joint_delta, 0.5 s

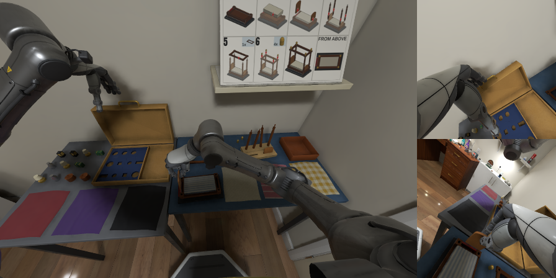R joints 41 20 -48 127 59 -82 -4, 437 94 134, 0 9 -100, -5 99 9, 0, tips 17 42 134, 18 58 135, 7 48 68, -11 47 60. L joints 52 63 -19 122 63 -103 52, 619 320 372, 0 0 -100, -100 0 0, 104, tips 9 10 133, 25 -112 135, 7 -113 135, -11 -113 131. Torso joints 710. Base. Head -4 45. Camera 137 -4 631, 70 -5 -71, -7 -100 0

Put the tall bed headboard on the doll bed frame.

R499499486495489493508501t501520492i503482492m500499500r500499500 B500500500
